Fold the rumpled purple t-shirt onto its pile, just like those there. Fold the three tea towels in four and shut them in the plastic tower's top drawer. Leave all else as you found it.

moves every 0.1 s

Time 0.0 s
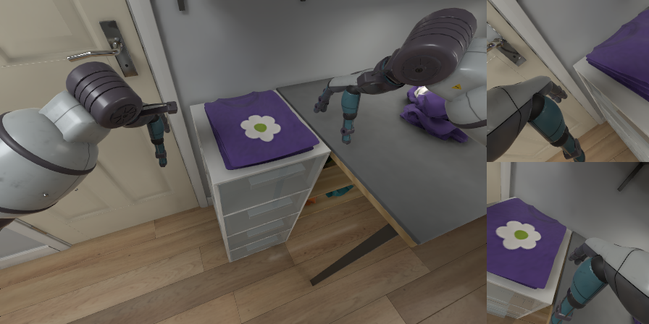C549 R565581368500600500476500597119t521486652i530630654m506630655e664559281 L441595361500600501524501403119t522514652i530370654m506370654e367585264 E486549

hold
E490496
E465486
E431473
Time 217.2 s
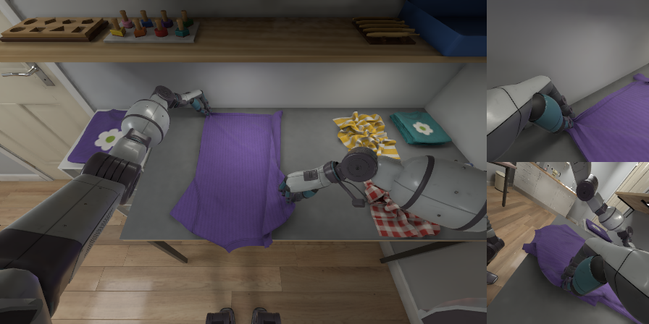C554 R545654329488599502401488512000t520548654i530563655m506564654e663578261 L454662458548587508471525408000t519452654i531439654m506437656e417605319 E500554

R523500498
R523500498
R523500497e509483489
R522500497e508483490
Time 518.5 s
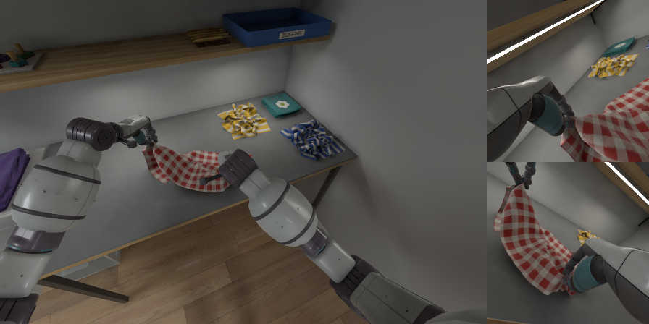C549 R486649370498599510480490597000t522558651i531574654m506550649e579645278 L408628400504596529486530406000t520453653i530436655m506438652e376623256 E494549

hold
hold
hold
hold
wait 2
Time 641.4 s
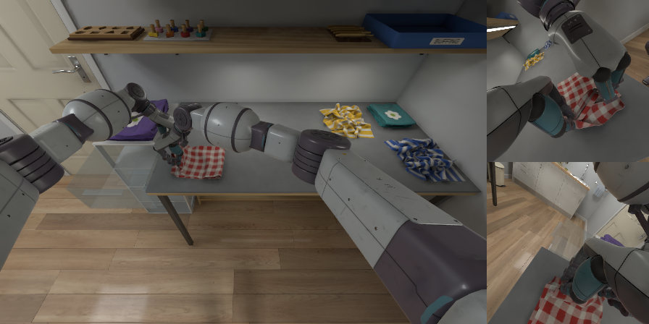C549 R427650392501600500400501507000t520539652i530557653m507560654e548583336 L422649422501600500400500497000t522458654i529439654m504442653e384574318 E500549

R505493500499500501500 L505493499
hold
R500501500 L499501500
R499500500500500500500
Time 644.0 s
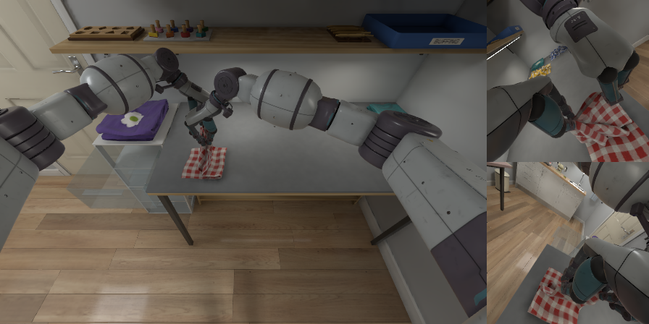C549 R466620391500600501400500507000t520539652i530557653m507560654e588571336 L463619422500600500400500497000t522458654i529439654m504442653e388562325 E500549

R534488500e528491494 L534487500
R534487501 L534487500
R534489500 L533489500
R533498500 L533498500
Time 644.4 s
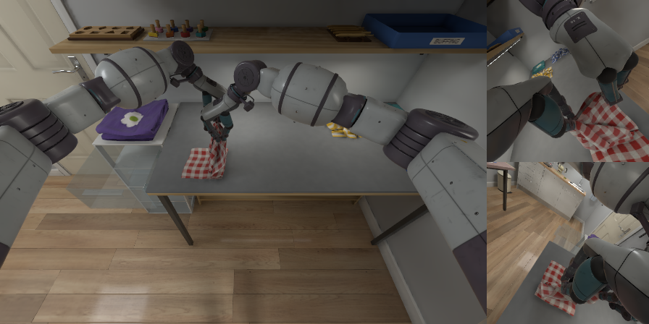C549 R480615391500600501400500507000t520539652i530557653m507560654e600568333 L477614422500600500400500497000t522458654i529439654m504442653e394561329 E500549

R533508500 L533508500e518502509
R532514500 L533514500
R533514500e523503487 L532513500
R533513500e523502487 L533512500
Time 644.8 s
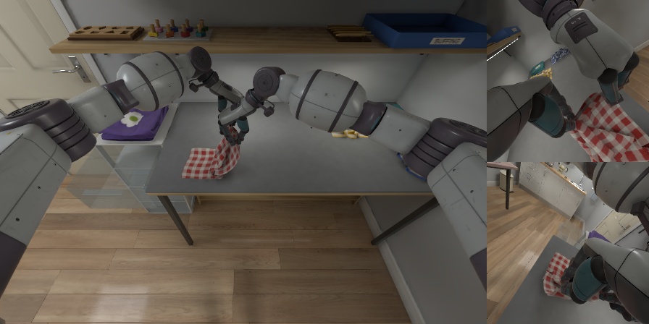C549 R494620391500600500400500507000t520539652i530557653m507560654e610570327 L491619421500600499400500497000t522458654i529439654m504442653e403562332 E500549

R533512500e522503487 L533513499
R532513499e520505486 L533513499
R532513500e520504485 L532512500
R532513500e519503485 L532512500
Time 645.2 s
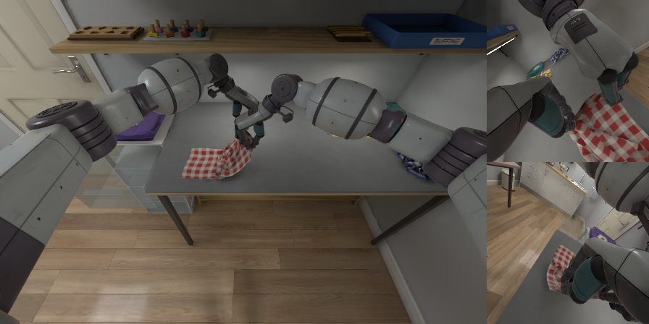C549 R508626391500600500400500507000t520539652i530557653m507560654e619571322 L505624422500600499400500497000t522458654i529439654m504442653e412565335 E500549

R532515499e518504486 L532515499
R528518500 L528518500
R524522500 L524522500
R522524500 L521525500
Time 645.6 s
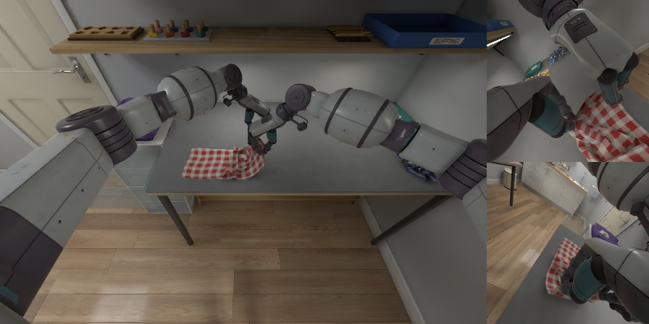C549 R519634391500600500400500507000t520539652i530557653m507560654e626574316 L517633422500600499400500497000t522458654i529439654m504442653e422569337 E500549

R522525500 L522525500
R522525500 L522524500
R522525499 L522525499e522508501
R522524500 L522525499e523508501
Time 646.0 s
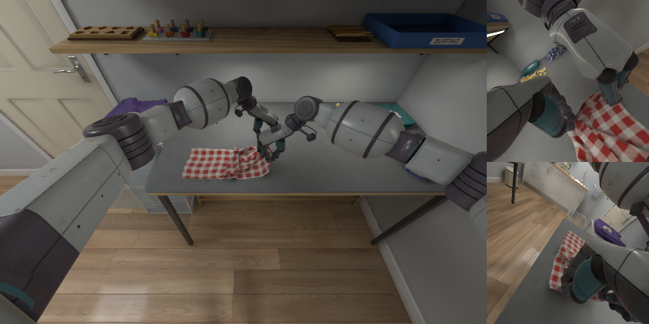C549 R529644391500600500400500507000t520539652i530557653m507560654e629578311 L526644422500600499400500497000t522458654i529439654m504442653e431574338 E500549

R521525500 L521523500e524509500
R518526500 L519525500e523512499
R516525500 L516525500e521511499
R515524500 L514525499
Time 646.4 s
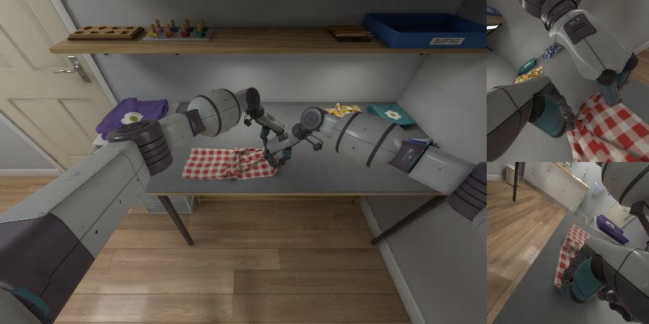C549 R537655391500600500400500507000t520539652i530557653m507560654e631582307 L534654421500600499400500497000t522458654i529439654m504442653e442578337 E500549

R514522500 L513522500
R508514500 L509513500
R503505500e501498500
L500500500
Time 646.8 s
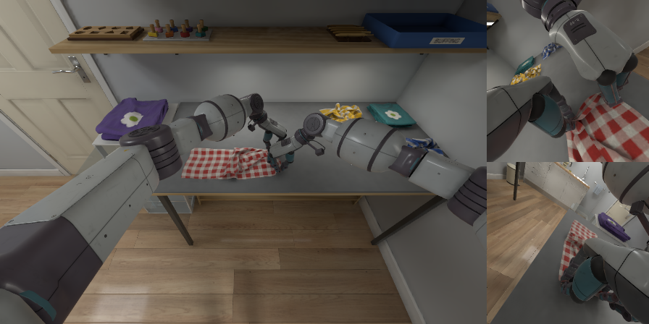C549 R540660391500600500400500507000t520539652i530557653m507560654e632584306 L537659422500600500400500497000t522458654i529439654m504442653e447581336 E500549

hold
R500501499
hold
L500499501
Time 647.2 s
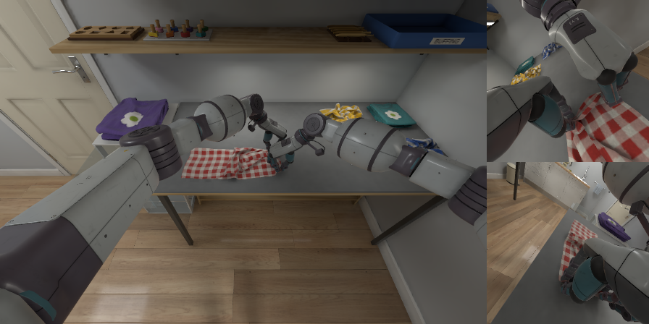C549 R540660391500600500400500507000t520539652i530557653m507560654e632583306 L537659422500600500400500497000t522458654i529439654m504442653e447581336 E500549

R501500500 L500499501
hold
hold
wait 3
R499501500t505534487i498482491m500491494 L500501500t504462484i499523489m503507496
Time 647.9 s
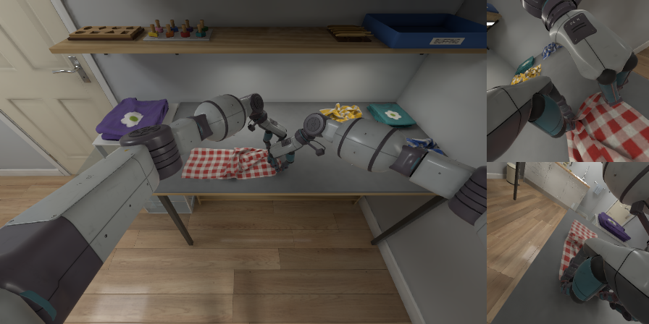C549 R540660391500600500400500507000t520539652i530557653m507560654e632583306 L537659422500600500400500497000t522458654i529439654m504442653e448581337 E500549

R499502500t503515495i500503499m498508499 L499502500t501483493i500500499m501491500
Rt501487501i500534505m498526502 L499503500t499514500i501471503m498466503
R500502500t501472501i500540502m498540502 Lt499532500i500464501m500462502
R499502500t500467502i499539500m500531500 L500502500t499537501i500467499m501472500
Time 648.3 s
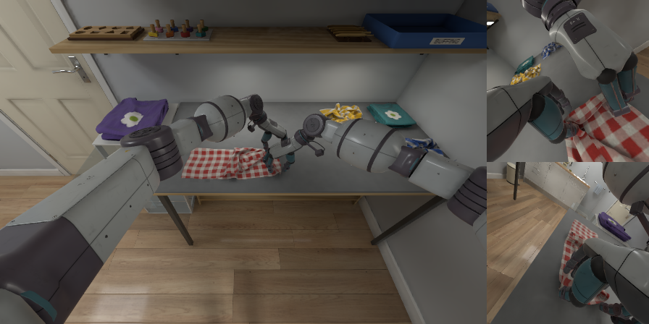C549 R540661391500600500400500507049t522522653i530591657m506593656e632584306 L537660422500600500400500497049t521477654i530409657m505407656e448581336 E500549

R499503500t500482500i499520497m500519498 L499503500t500520499i500480497m502482498
R498502500i500508499m500507499 L498503500m500491499
R498502500 L498502501i500497500m500495500
hold
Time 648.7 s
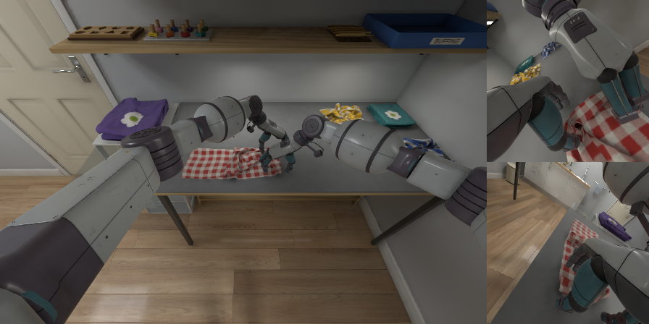C549 R539662391500600500400500507073t521511653i530605655m506604654e631584306 L536661422500600500400500497073t521489653i530396655m506396654e448582336 E500549

hold
Lt500499501
hold
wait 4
L500500499
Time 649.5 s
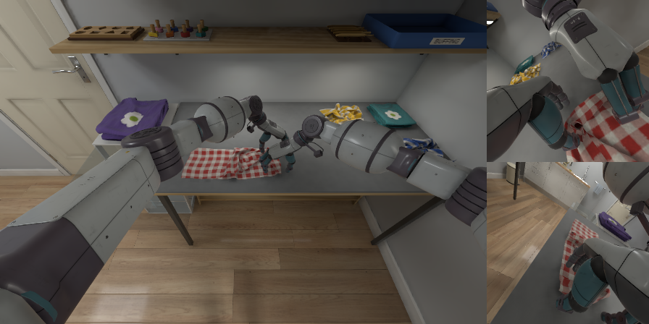C549 R539662391500600500400500507073t521511653i530605655m506604654e631584306 L536661422500600500400500497072t521488654i530396655m506396654e448582336 E500549

R499500500 L499500499
hold
hold
hold
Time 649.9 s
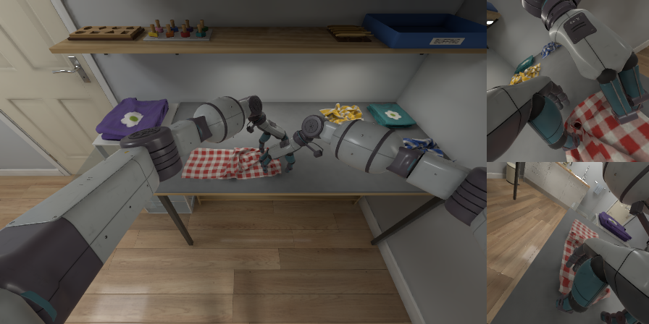C549 R539662391500600500400500507073t521511653i530605655m506604654e631584306 L536661422500600500400500497072t521488654i530396655m506396654e447582336 E500549

R497486500 L498486500
R495471500 L495471500
R493462501 L493462501e481480506
R491468499 L490467499
